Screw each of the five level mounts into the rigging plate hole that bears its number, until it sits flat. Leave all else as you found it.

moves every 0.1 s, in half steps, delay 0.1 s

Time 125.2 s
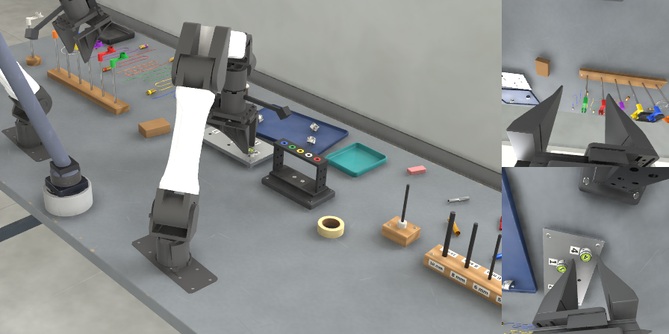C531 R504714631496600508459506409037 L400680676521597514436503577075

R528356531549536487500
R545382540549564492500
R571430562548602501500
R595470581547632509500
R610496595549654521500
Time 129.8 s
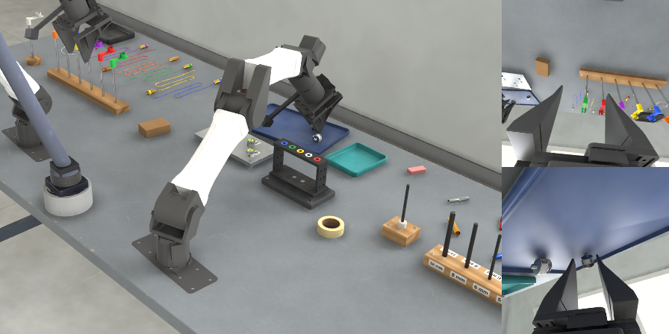C531 R548718671546576546452477585037 L400680676521597514436503577075

hold
hold
hold
hold
hold
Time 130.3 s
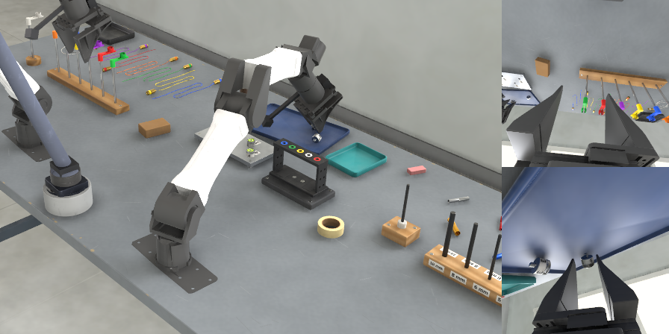C531 R548718671546576546452477585037 L400680676521597514436503577075

hold
hold
hold
hold
hold
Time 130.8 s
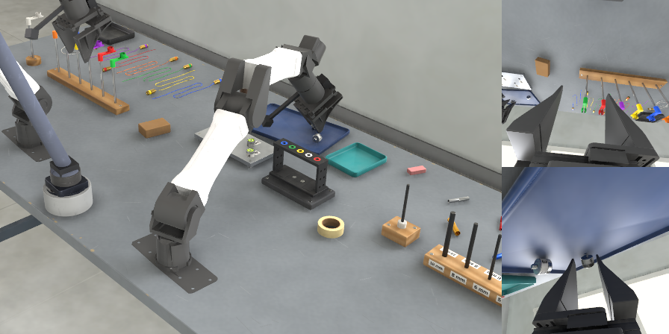C531 R548718671546576546452477585037 L400680676521597514436503577075

hold
R491514496500498507480
hold
hold
R491512496498498506495
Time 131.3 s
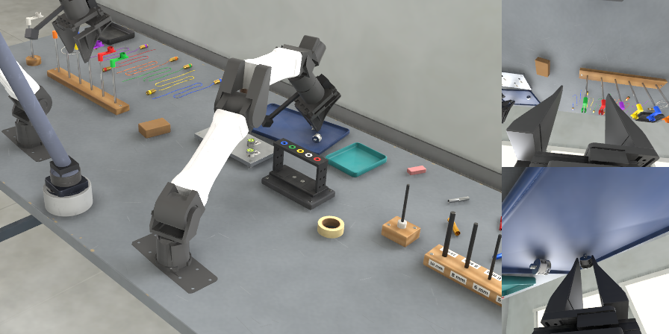C531 R548719671546576547452477585020 L400680676521597514436503577075

hold
hold
R492498497501498506500
R497464501507500500500
R498438503511498498500
R497428501511496495500
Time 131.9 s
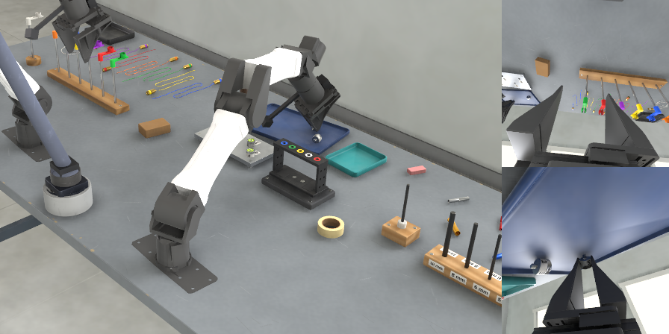C531 R548718671546576547452477585019 L400680676521597514436503577075

R491416499507486493500
R476398496501468488500
R452394482487440484500
R420414458466406482500
R394434439452376482500
